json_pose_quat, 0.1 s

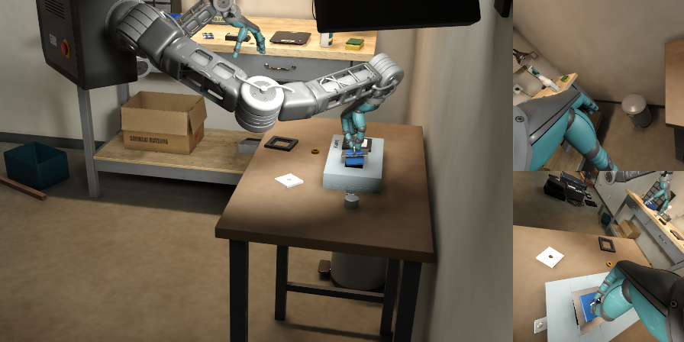R 520 -484 99, -3 -20 -98, 2 98 -20, 0, tips 15 36 124, 16 58 125, 7 45 63, -10 43 56. L 632 188 187, 0 0 -100, -100 0 0, 96, tips 15 12 123, 21 -106 124, 4 -106 125, -13 -107 122. Base. Camera -580 -1599 740, 52 74 -42, 82 -57 1
{"right": {"position": [0.520, -0.484, 0.099], "rotation": [0.012, -0.013, -0.995, 0.102], "gripper": 0.000, "thumb": [0.015, 0.036, 0.124], "index": [0.016, 0.058, 0.125], "middle": [0.007, 0.045, 0.063], "ring": [-0.010, 0.043, 0.056]}, "left": {"position": [0.632, 0.188, 0.187], "rotation": [0.000, -0.707, 0.707, 0.000], "gripper": 0.096, "thumb": [0.015, 0.012, 0.123], "index": [0.021, -0.106, 0.124], "middle": [0.004, -0.106, 0.125], "ring": [-0.013, -0.107, 0.122]}, "base": [0.000, 0.000, 0.000]}

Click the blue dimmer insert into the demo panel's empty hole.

{"right": {"position": [0.520, -0.480, 0.097], "thumb": [0.016, 0.047, 0.121], "index": [0.018, 0.048, 0.122]}}
